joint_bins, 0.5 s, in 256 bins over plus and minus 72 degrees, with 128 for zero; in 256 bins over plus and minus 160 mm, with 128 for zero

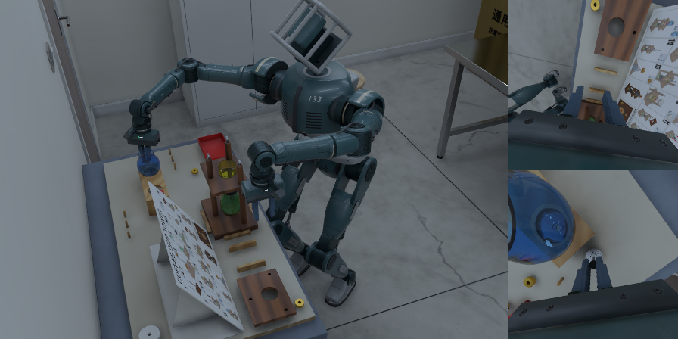R joints 98 64 -100 80 -83 78 -15, 530 -420 83, 15 9 -98, 50 -87 0, 12. L joints 112 26 -104 55 -71 98 87, 589 230 228, 0 0 -100, 87 -50 0, 36. Torso joints 305. Base. Camera 1401 987 1252, -57 -55 -61, -67 74 -5

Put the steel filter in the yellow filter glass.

131 128 130 128 128 133 128 21 128 128 128 128 128 128 128 83 128 128 128 128
